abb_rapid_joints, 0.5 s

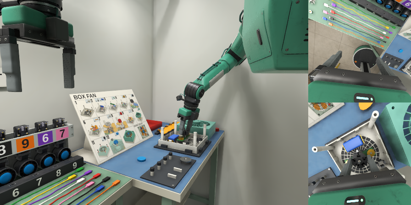R joints 21 79 -68 126 34 -61 92, 351 -408 74, 20 -11 -97, -49 -87 0, 47. L joints 67 48 -64 113 79 -103 61, 529 228 322, 0 0 -100, 0 -100 0, 110. Torso joints 792. Base. Camera 228 511 336, 29 -95 -13, -96 -30 1
T_ROB_R: MoveAbsJ [20.6,78.7,-67.9,126.1,34.2,-61.2,92.3], vmax, fine, tool0;
T_ROB_R: g_MoveTo 46.7;
T_ROB_L: MoveAbsJ [67.1,47.9,-64.4,113.4,79.0,-103.3,60.8], vmax, fine, tool0;
T_ROB_L: g_MoveTo 110.0;
Set_torso [791.7];
Set_base [0.0,0.0,0.0];

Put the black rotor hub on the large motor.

T_ROB_R: MoveAbsJ [20.5,78.6,-68.0,125.9,33.9,-60.9,91.9], vmax, fine, tool0;
T_ROB_R: g_MoveTo 61.7;
T_ROB_L: MoveAbsJ [67.1,47.8,-64.4,113.4,79.0,-103.3,60.8], vmax, fine, tool0;
